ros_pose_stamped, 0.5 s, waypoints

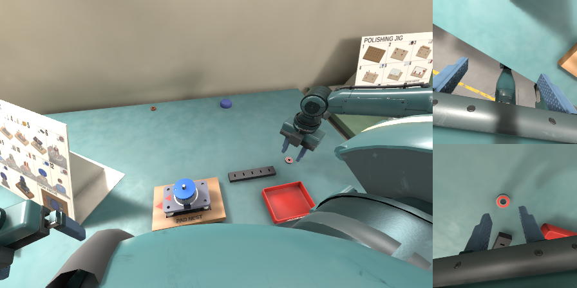R 299 -454 54, -2 -1 -100, -97 -26 2, 44. L 318 200 154, -1 0 -100, 0 -100 0, 110. Base. Head -30 48. Camera 97 -40 527, 58 -33 -74, -50 -87 0
right_pose: {position: {x: 0.2992, y: -0.4541, z: 0.0543}, orientation: {x: 0.793, y: -0.610, z: -0.005, w: 0.008}}
right_gripper: {position: 0.0436}
left_pose: {position: {x: 0.3178, y: 0.2003, z: 0.1537}, orientation: {x: -1.000, y: -0.001, z: 0.004, w: 0.001}}
left_gripper: {position: 0.1100}
base: {forward: 0.0000, left: 0.0000, turn_left: 0.000}
head: {pan: -0.524, tilt: 0.838}

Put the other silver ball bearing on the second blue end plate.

right_pose: {position: {x: 0.3000, y: -0.4606, z: 0.0482}, orientation: {x: 0.786, y: -0.619, z: -0.001, w: 0.010}}
left_pose: {position: {x: 0.3179, y: 0.2005, z: 0.1536}, orientation: {x: -1.000, y: -0.001, z: 0.004, w: 0.001}}
base: {forward: -0.0001, left: 0.0002, turn_left: 0.000}
